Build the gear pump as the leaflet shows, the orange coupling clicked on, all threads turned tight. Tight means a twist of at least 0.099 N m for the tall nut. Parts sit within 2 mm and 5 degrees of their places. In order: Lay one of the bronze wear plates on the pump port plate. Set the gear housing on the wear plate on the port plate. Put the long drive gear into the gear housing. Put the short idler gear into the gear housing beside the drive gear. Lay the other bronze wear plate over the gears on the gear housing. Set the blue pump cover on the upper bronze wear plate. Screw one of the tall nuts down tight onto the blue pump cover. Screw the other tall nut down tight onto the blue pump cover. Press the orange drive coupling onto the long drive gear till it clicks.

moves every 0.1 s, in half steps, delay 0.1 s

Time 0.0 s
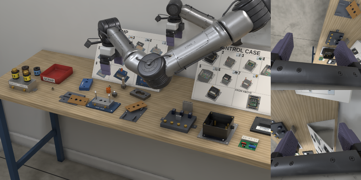C531 R536736762500600500545500589094e610718741 L463715653500600500545500589094e505683585

hold
B500500501
B501500505
B502500511
B504500517
B505500522
B506500528
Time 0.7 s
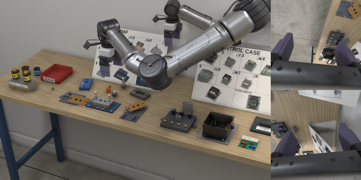C531 R532736760500600500543500590094e606718741 L462715649500600500543500590094e506683582

B507500533
B509499539
B511499544
B512499549
B514498553
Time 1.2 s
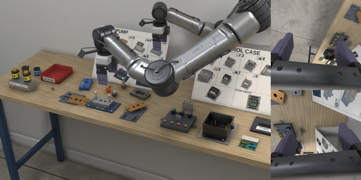C531 R515736750500600500531500595094e591718740 L459715631500600500531500595094e511683570

B515497558
B517496562
B519495566
B521493570
B522491574
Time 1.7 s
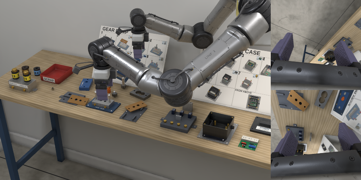C531 R488736730500600500511500599094e564718736 L458715602500600500511500599094e522683553

B523490576
B525488579
B526485582
B526483585
B526481586
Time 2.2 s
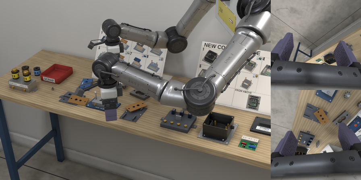C531 R458736699500600500483500598094e530718726 L465715568500600500483500598094e541683539

B525479588
B525476590
B524474591
B522472591
B520471591
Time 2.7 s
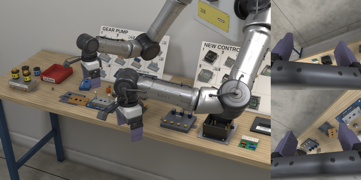C531 R437736660500600500453500588094e496718709 L484715538500600500453500588094e565683534

B519470591
B517469590
B514468590
B511469587
B509469587
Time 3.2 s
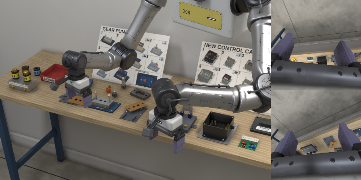C531 R429736622500600500427500568094e470718687 L514715522500600500427500568094e591683543

B507470585
B505471583
B503473579
B501474578
B499476574
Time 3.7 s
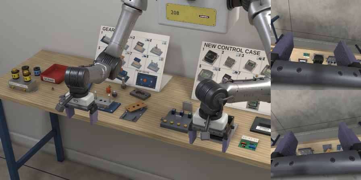C531 R437736590500600500410500543094e456718664 L547715520500600500410500543094e615683564

B498478571
B498481567
B497483562
B496485558
B496486554
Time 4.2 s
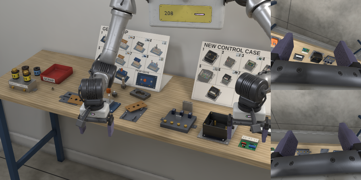C531 R453736569500600500402500520094e453718646 L577715528500600500402500520094e632683588

B497488549
B497490544
B496492539
B496494534
B498495528
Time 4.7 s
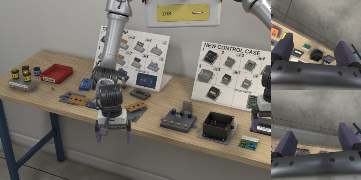C531 R468736558500600500400500502094e456718634 L598715539500600500400500502094e642683607

B499495523
B498497517
B498498512
B499499506
hold
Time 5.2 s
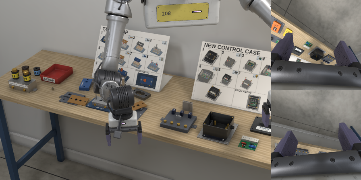C531 R477736555500600500400500495094e458718629 L608715546500600500400500495094e645683617

hold
hold
hold
hold
R500502500 L500502500
R500510500e500510500 L500510500e500510500
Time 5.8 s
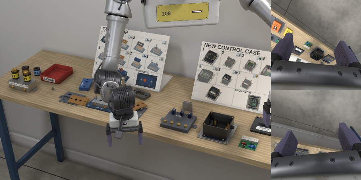C531 R477736554500600500400500494094e458718629 L608715546500600500400500494094e646683617

R500524500e500524500 L500524500e500524500
R501540502e500538500 L501540502e500540500
R500552500e501546502 L500552500e499546503
R500556500e501546504 L500556500e499548503
R500548500e501544502 L500548500e500544500
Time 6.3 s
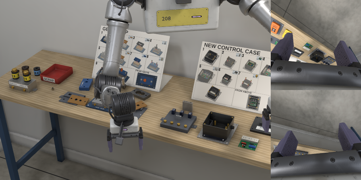C531 R477744554500600500400500494094e458724629 L608722546500600500400500494094e645690617

R500540500e500542500 L500540500e500542500
R500538500e499542498 L500538500e500542500
R500540500e499542498 L500540500e500542500
R500542500e499542498 L500542500e500542500
R500538500e499542498 L500538500e501540497
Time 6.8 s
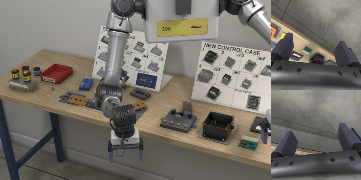C531 R477755554500600500400500494094e458736629 L608734546500600500400500494094e645701618

R500528500e501538496 L500528500e501536497
hold
hold
hold
R500502500 L500502500
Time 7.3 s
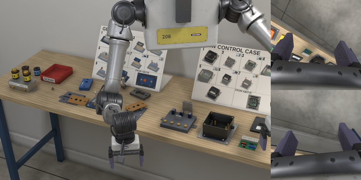C531 R477761554500600500400500494094e458743629 L608739546500600500400500494094e646708617

hold
B500499498
B498495490
B493487475
B487478458
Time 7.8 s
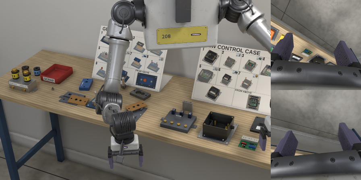C531 R476761555500600500400500495094e457743630 L606739545500600500400500495094e644708616

B483470444
B482464434
B483461429
B485460429
B488462434
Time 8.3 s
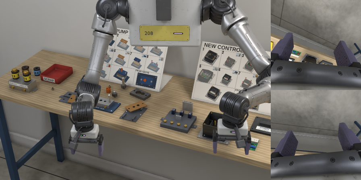C531 R434761577500600500401500515094e432743654 L560740542500600500401500515094e612708604

B491467443
B494474455
B498484471
hold
hold
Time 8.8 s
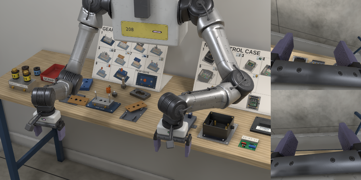C531 R398761603500600500406500533094e411743678 L516740545500600500406500533094e579708595

hold
hold
hold
hold
hold
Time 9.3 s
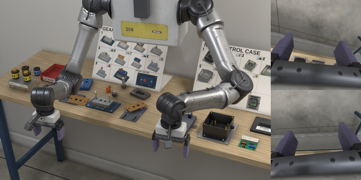C531 R399761602500600500406500534094e411743678 L516740544500600500406500534094e579708595

hold
L500496500
Re501494502 L500492500e500492500
R500502500e502488506 L500486500e500484500
Re505482507 L500480500e500478500
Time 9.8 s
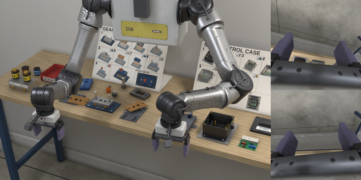C531 R399761602500600500406500534094e411742679 L516739544500600500406500534094e579707595

Re505480507 L500476500e500476500
Re505476507 L500472500e500472500
Re505470509 L500468500e500466500
Re505466509 L500462500e500462500
Re505464509 L500460500e500458500
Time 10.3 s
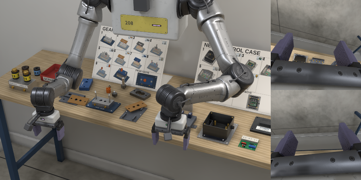C531 R399761603500600500406500534094e412736680 L516731544500600500406500534094e579701595

Re507464508 L500458500e500458500
Re506462506 L500456500e500456500
Re506462506 L500454500e500456500
Re506462504 L500454500e500456500
Re506462504 L500456500e500458500
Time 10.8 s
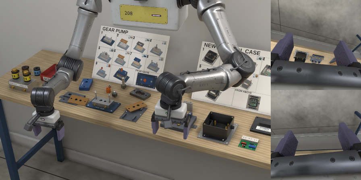C531 R399761602500600500406500534094e413727682 L516720544500600500406500534094e579689595

Re505460502 L500456500e500458500
Re505460502 L500458500e500456500
Re506460500 L500460500e500458500
Re506460500 L500464500e501460502
Re506464498 L500468500e498466501
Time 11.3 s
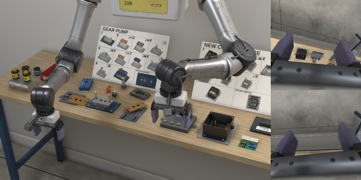C531 R399761603500600500406500534094e415717683 L516709544500600500406500534094e579678595

R500498500e504472499 L500474500e500472500
Re504478499 L500478500e500478500
L500482500e500482500
L500486500e500488500
hold
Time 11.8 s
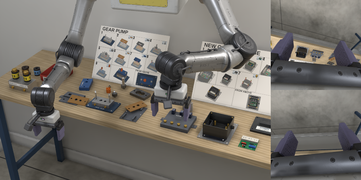C531 R399761602500600500406500534094e416709682 L516703544500600500406500534094e578671595

R500498500
hold
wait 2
R512502517500490500474
R527504535500476500500
R547510562500460500500
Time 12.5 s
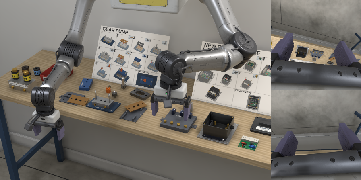C531 R399761603500600500405500531094e416709683 L516702544500600500406500534094e579671595

R562512578500448500500
R571516593500440500500
R579518602500434500500
R579518603500432500500
R579518602502432499500
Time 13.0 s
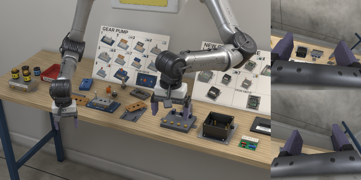C531 R415764624499600500401499485068e415714706 L516702544500600500406500534094e578671595

R579520603502430499500
R579520602502432499500
R579522603499432498500
R579522603499432498500
R579522603502432499500
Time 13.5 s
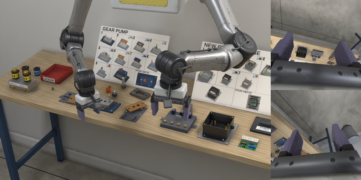C531 R436769650500600500428499431068e411712727 L516702544500600500406500534094e578671595

R580522601502432499500
R580524599500432500500
R579526603500432500500
R579528603500432500500
R579530602502434499500
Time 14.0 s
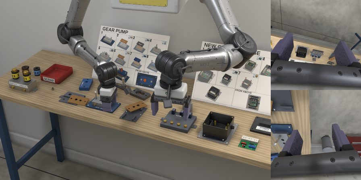C531 R457775677499600500481500402068e408708739 L516702544500600500406500534094e578671595

R577532598502434499500
R577536596499436498500
R570544590499440498500
R560550578500448500500
R536552549500468500500
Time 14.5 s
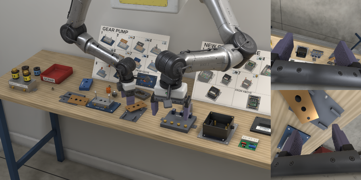C531 R476785702500600500539500408068e412708743 L516702544500600500406500534094e578671595

R516546520502486499500
R501528504
hold
hold
hold
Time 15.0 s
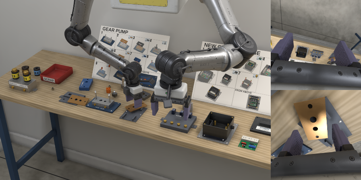C531 R481794709500600500553500415068e417710742 L516702544500600500406500534094e579671595

hold
R498504501
R496510501498500501500
R497512499
R500510500
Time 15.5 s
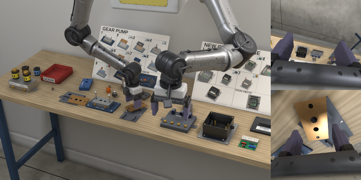C531 R481795709500600500552500415068e417710742 L516702544500600500406500534094e579671595

R500510500
R500510500
R500510500
R500510500
R500510500
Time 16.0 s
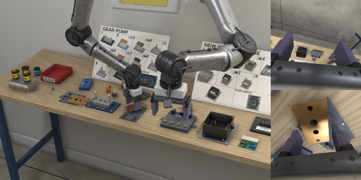C531 R481798709500600500552500415068e418711742 L516702544500600500406500534094e579671595

R502510499
hold
R500502500
hold
R498500501500500500460
R500500500500500500460
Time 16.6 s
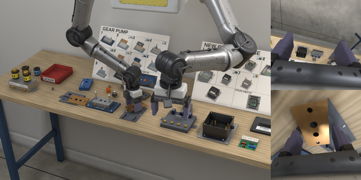C531 R481799709500600500552500415068e419711741 L516702544500600500406500534094e579671595

R500500500500500500460
R500500500500500500460
R499500498500500500460
R500500500500500500490
R500500500500500500490
R500500500500500500490
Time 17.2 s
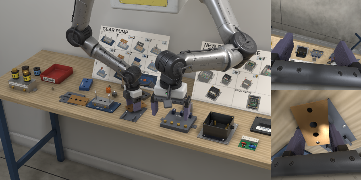C531 R481799709500600500552500415056e418711741 L516702544500600500406500534094e579671595

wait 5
R500482500
R498464501500498500500
R489448504500482500500
R479442507500464500500
R465450508500442500500
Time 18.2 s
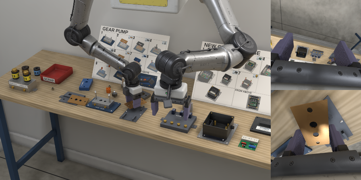C531 R480793709500600500556500417056e415710742 L516702544500600500406500534094e579671595

R457462511500428500500
R453472512500422500500
R454474514500422500500
R453476512500422500500
R452478513500422500500
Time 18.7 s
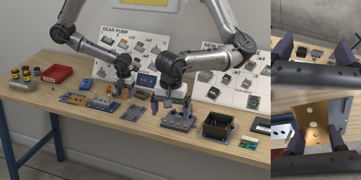C531 R470783712500600499594500465056e399704735 L516702544500600500406500534094e579671595

R453482512500422500500
R454482514500422500500
R454484514500422500500
R453486512501422502500
R453488512500422500500
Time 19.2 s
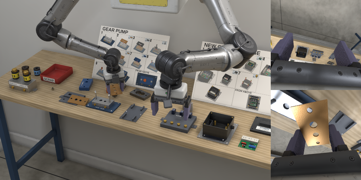C531 R457778716500600499594500534056e385696727 L516702544500600500406500534094e579671595

R455490512500422500500e463466479
R456496514500428500500
R464502511502438499500
R475514507501458502500
R486522503501476502500
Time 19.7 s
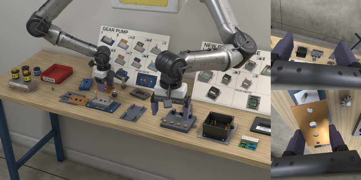C531 R446777719501600500554500584056e376688721 L516702544500600500406500534094e578671595

R497518503
hold
R500500500500500500500
hold
hold
R500502500
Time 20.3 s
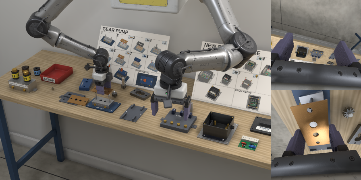C531 R445780719500600500545500589056e376688720 L516702544500600500406500534094e578671595

R500504500
R500508500
R500510500
R500510500
R500510500
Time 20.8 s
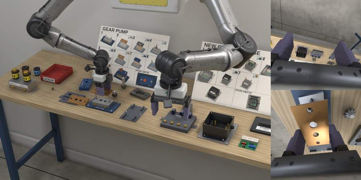C531 R445782719500600500545500589056e377689720 L516702544500600500406500534094e578671595

R498510501
R498510501
R500510500
R500512500
R500512500
